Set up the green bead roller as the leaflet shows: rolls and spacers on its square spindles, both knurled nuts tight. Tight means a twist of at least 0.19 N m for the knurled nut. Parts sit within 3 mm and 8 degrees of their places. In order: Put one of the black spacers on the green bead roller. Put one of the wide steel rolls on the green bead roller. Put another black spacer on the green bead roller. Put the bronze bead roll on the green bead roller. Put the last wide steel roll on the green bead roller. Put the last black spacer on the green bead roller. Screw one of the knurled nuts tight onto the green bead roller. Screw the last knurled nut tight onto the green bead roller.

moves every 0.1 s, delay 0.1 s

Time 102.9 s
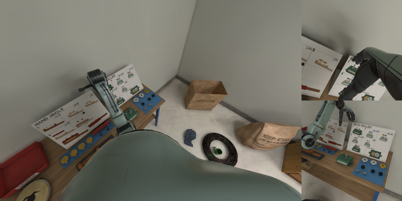C556 R398647368492600501444494583115t519487648i527625649m505626650r484626645e459647291

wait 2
Ri501500500m501500500r500488501
Ri502500500m502500500r500451492
Ri503500500m502500500r502430465
Rm502500500r503442438
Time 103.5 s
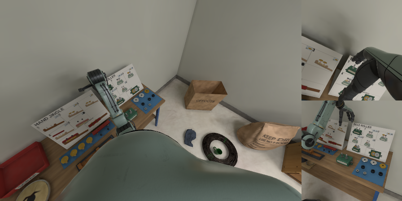C556 R398647368492600501444494583115t519487648i529625649m507626650r483590642e459647290

Rr503474446
hold
hold
R502501501i500499500
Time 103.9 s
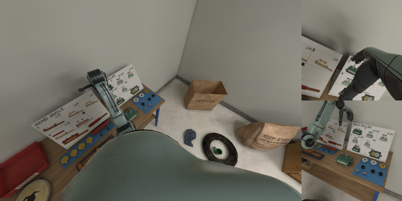C556 R398647368492600501444494583115t519487647i530625649m508626650r486548581e459647290

R514506503500499500500t500504501i500494501m500496500
R529512506500498499500t500507501i500491501m500493500
R540516509t500509501i500489500m500490500
R545519510499499499500t500510500i500490500m500490500
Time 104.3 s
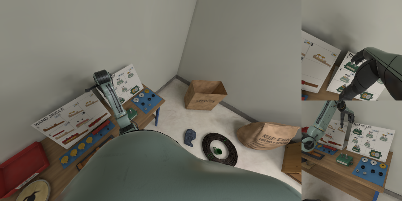C556 R406650370493600501442495582106t520493649i530617650m508620650r486548580e463649290

R546521511499498498500t500510500i500490500m500489500
R545522511500498498500t500510500i500490500m500489500
R544523510500498499500t500510500i500489500m500489500
R545524510500498499500t500511500i500490500m500490500
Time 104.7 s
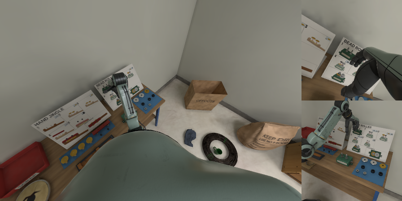C556 R426660375495600501440496580080t520505649i530603650m508606650r486548580e474653288

R545525510500498498500t500511500i500490500m500490500
R543526510t500510500i500490500m500489500
R542528509500499499500t500510500i500495500m500490500
R541529509500498498500t500507500i500496500m500495500
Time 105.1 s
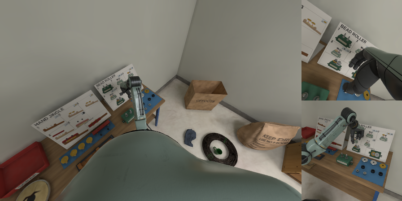C556 R446671379496600500438497578053t520519649i530590650m508592650r486548580e483656285

R541530509500498498500t500503500m500497500
R539532509t500499500
R537535509500499499500t500504499i500497499m500496499r500501498
R535535508500498498500t500501500i501500500m500499500r500501499
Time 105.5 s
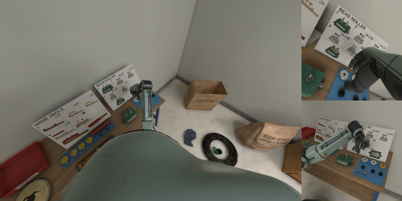C556 R463685383498600500436499577046t520523649i530587650m508588650r486548580e490657283

R530532506500498498500t500501500
R523528505500499498500
R513516503m500501500
R504505501
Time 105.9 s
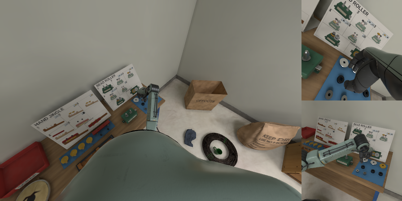C556 R475698386500600499434501575043t520524649i531587650m508587650r486549579e494657283

hold
hold
hold
R500505500e500505500
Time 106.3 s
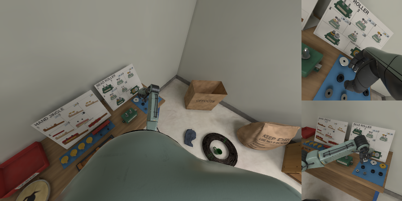C556 R476699386500600499434501575044t520524649i531587650m508588650r486549579e494657283

R500513500e500514500
R500520500500499500500e500520500
R500522500e500521500
R500520500e500521499
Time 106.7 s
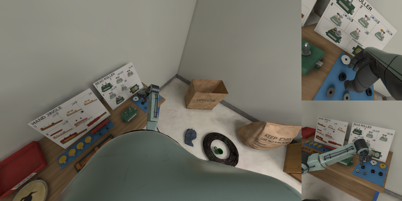C556 R476699386500600499433501575044t520524649i531587650m508588650r486549579e494656283

R500515500e500518500
hold
hold
hold
